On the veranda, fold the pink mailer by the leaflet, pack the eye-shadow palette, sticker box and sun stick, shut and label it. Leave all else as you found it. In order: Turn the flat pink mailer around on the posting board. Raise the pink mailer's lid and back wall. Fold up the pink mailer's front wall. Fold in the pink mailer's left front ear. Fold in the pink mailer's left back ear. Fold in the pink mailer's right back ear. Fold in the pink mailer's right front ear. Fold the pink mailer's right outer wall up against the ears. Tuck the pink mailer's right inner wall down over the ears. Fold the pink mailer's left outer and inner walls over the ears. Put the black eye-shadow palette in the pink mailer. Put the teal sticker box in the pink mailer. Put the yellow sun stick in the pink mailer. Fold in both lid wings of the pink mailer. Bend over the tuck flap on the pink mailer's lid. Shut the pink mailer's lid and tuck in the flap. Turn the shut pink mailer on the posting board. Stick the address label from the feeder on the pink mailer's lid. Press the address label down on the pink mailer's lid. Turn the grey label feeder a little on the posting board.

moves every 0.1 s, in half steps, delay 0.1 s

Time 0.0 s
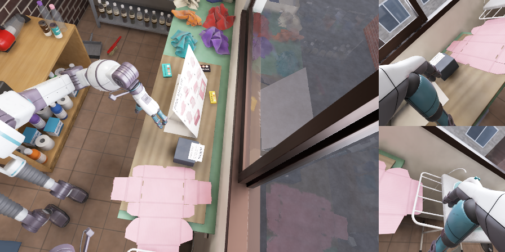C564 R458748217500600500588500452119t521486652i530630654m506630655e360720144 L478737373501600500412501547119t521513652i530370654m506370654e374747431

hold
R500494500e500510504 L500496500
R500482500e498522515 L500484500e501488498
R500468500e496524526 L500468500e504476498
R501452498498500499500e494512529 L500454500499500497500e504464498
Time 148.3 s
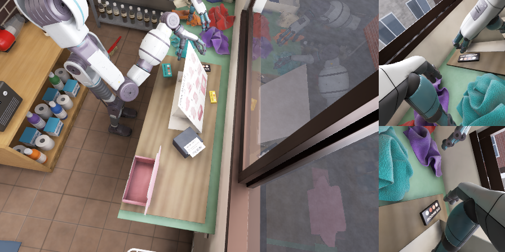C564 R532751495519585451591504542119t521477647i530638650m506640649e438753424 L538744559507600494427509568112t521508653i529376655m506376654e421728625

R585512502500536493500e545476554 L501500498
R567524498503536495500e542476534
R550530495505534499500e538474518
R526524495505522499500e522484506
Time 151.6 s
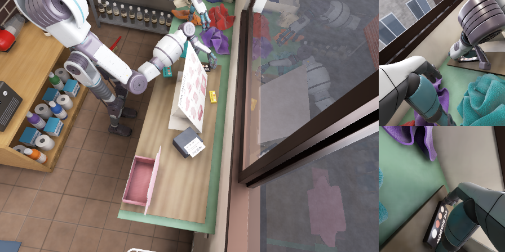C564 R550773494505585447600500510119t521481649i530627654m506637651e450747432 L539744559507600494427509568112t521508653i529376655m506376654e421728625

Rt500502501m500499500
Rt500502501i500502499m500498501
Rt500502501i500503499m500498501
Ri500502499m500499500
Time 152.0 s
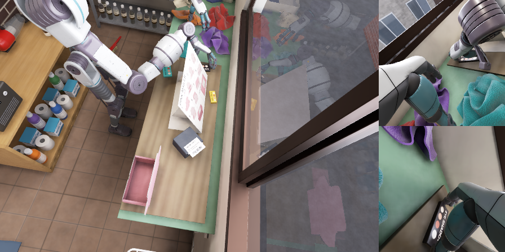C564 R550773494505585447600500510119t521484651i530625655m506633653e450747432 L539744559507600494427509568112t521508653i529376655m506376654e421728625

Rt500506502i500499500m500499500
Rt500508502i500496501m500498500
Rt500510503i500496501m500497501
hold
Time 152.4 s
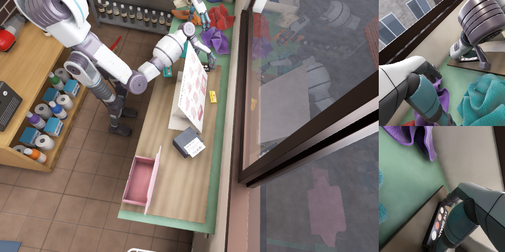C564 R550773494505585447600500510117t521488652i529622656m506630654e450747432 L539744559507600494427509568112t521508653i529376655m506376654e421728625

Rt501511503i500494501m500495502
Rt501511503i500494500
Ri500494500
Ri500495500
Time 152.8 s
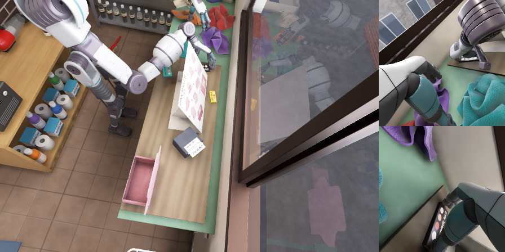C564 R550773494505585447600500509114t520489652i529620656m506625655e450747432 L539744559507600494427509568112t521508653i529376655m506376654e421728625

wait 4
R498504499500500496500
R498506499501500491500
hold
Rt505512504i500496500
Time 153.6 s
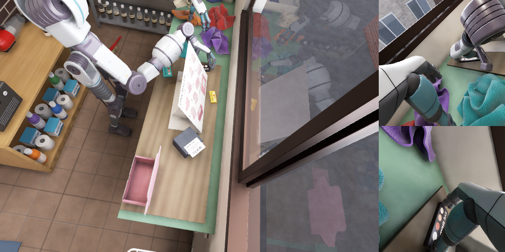C564 R550773495508585448599496509114t518488652i529620656m506625655e449748432 L539744559507600494427509568112t521508653i529376655m506376654e421728625

R499500497
R499492497
R499486497
R497478501
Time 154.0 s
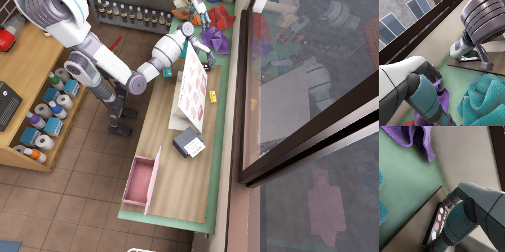C564 R550772494508585447599496509114t522488653i529620656m506625655e449748432 L539744559507600494427509568112t521508653i529376655m506376654e421728625

R484472516
R465466532t499506501i500501498
R443458545i501504498e496504523
R427446550t498501500e494504526
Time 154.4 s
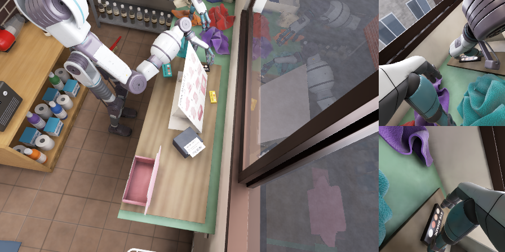C564 R543765500509585448599496510101t522499655i529615657m506625655e448748435 L539744559507600494427509568112t521508653i529376655m506376654e421728625

R417440542t499495498i500509498m500499499e488506523
R412438527t500496498i500506498m500497499e497500510
R424452511i500503499m500497499e500498496
R460476502t499500500i500499500m499500500
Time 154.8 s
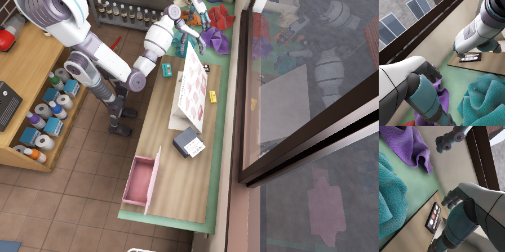C564 R526753506510585448599495510106t522496653i530621655m506623654e447749436 L539744559507600494427509568112t521508653i529376655m506376654e421728625

R489496498499502502500t500499500i500500501m500498500
Ri500501500
Ri500500499
hold
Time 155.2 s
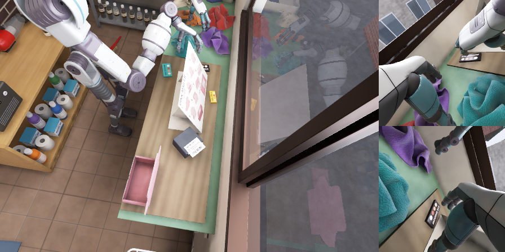C564 R525753506509585448599495509106t521495653i530621655m506621654e447749436 L539744559507600494427509568112t521508653i529376655m506376654e421728625

R503500499t500497500i500503500m500503500
R514504496501500505500t500494499i500507500m500507500
R526506495506500510500t500491498i500508499m500510499
R536510491506500513500t500490496i500509496m500510497e513492501
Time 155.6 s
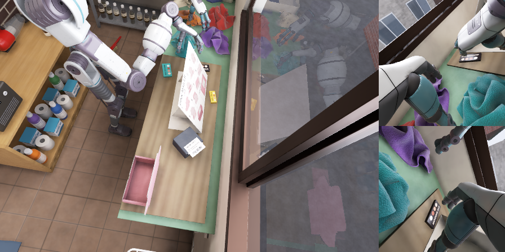C564 R527753506506586449600499509119t521489652i530629654m506628654e448748437 L539744559507600494427509568112t521508653i529376655m506376654e421728625

R540512487509500512500t500488495i500509495m500510496e525484485
R543514479511500509500t500490495i500509495m500508496e530480469
R543514474513500505500t500496497i500508495e518488466
R541514471513500501500
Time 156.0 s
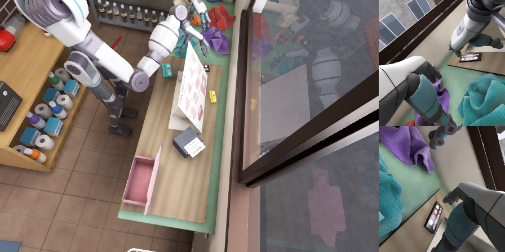C564 R536756502500589455599505509119t522477647i530635651m506639650e453745433 L539744559507600494427509568112t521508653i529376655m506376654e421728625

R538512471514498499500
R534508474514498496500
R533506475512498495500
R528504480510498494500
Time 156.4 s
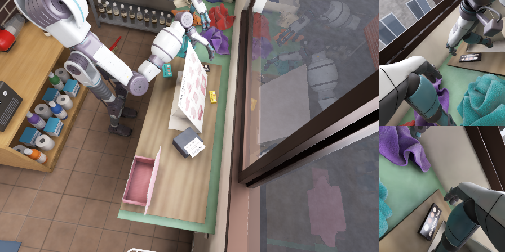C564 R543758497501593463599503511119t521478647i530638648m506639649e451746428 L539744559507600494427509568112t521508653i529376655m506376654e421728625

R527504481509498493500
R524502484507500492500
R519502488
R509500493502500497500
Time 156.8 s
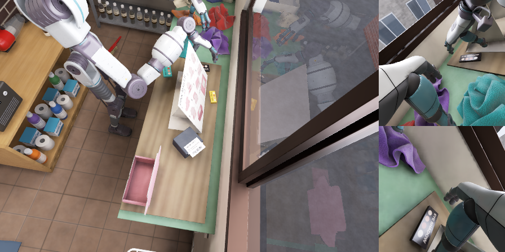C564 R548759494505594467599498511119t521478647i530638648m506639649e451746424 L539744558507600494427509568112t521508653i529376655m506376654e421728625

hold
hold
R499524502
R497548501
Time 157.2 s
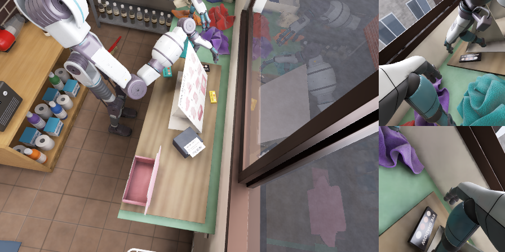C564 R548760493506595468599497511119t522478647i530638648m506639649e450746424 L539744559507600494427509568112t521508653i529376655m506376654e421728625

R496556500e483510493
R498546499
R500534500
R499532502
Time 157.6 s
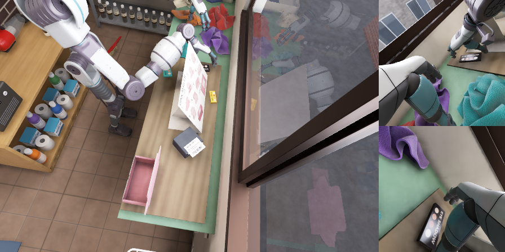C564 R548770493506594468599498511119t522478647i530638648m506639649e447748423 L539744559507600494427509568112t521508653i529376655m506376654e421728625

R499524502
R500518500
R500510500
hold
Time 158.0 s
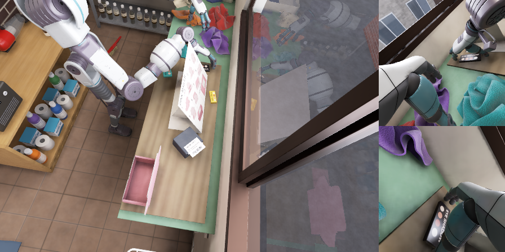C564 R548774493506594468599498511119t522478647i530638648m506639649e445749423 L539744559507600494427509568112t521508653i529376655m506376654e421728625

hold
Rt500500501i500499501m500498501
Rt500499500i500501500m500499500
Rt500504502i500497501m500498501
Rt500503501i500497501m500498501
Rt500504501i500497501m500499500
Rt500507502i500496502m500498500
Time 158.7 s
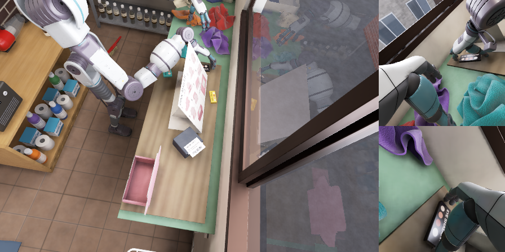C564 R548774494506594468599498511119t522481648i530635650m506636650e445749423 L539744559507600494427509568112t521508653i529376655m506376654e421728625

Rt500499501i500500501m500500501
Rt500499500i500501500m500500501
Rt500497499m500501500
Rt500501500i500498501m500497501
Rt500503501m500499500
Rt500499500i500500501
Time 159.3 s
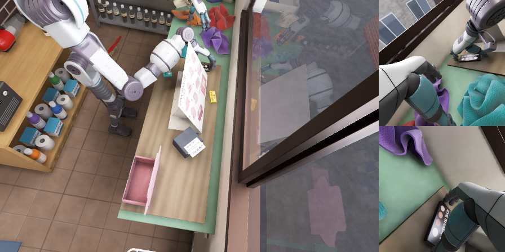C564 R548774494506594468599498511119t522482649i530634651m506635651e445749423 L539744559507600494427509568112t521508653i529376655m506376654e421728625

Rt500499500i501500500
Rt500505501i500496501m500498501
Rt500502501i500497501
Rt500502502m500497503
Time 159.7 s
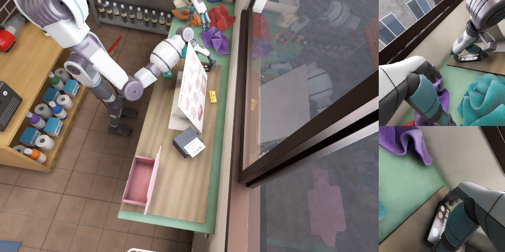C564 R548774494506594468599498511119t522485650i530632652m506634652e445749423 L539744559507600494427509568112t521508653i529376655m506376654e421728625

Rt500499500m500501500
Rt500499500m500500501
Rt500502501i500498501m500497501
Ri500499500m500499500
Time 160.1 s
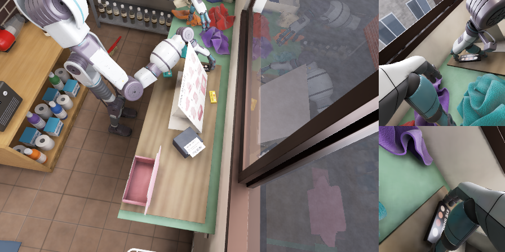C564 R548774494506594468599498511119t521484651i530631652m506633653e445749423 L539744559507600494427509568112t521508653i529376655m506376654e421728625

Rt500507502i500497501m500498500
Rt500502501i500499501m500497501
Rt500502501i500501500m500500501
Rt500499500i500499501m500498501
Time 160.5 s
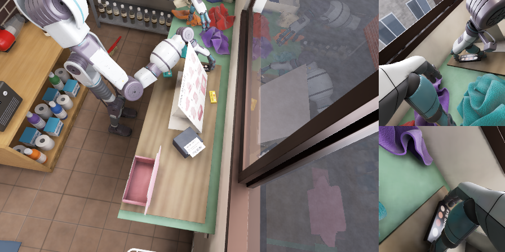C564 R548774494506594468599498511119t522489652i530630653m506630654e445749423 L539744559507600494427509568112t521508653i529376655m506376654e421728625

Rt500502500m500497500
Rt500501500i500499500m499500500
Rt500506501i500495501m500498500
Rt500509502i500492502m500496500
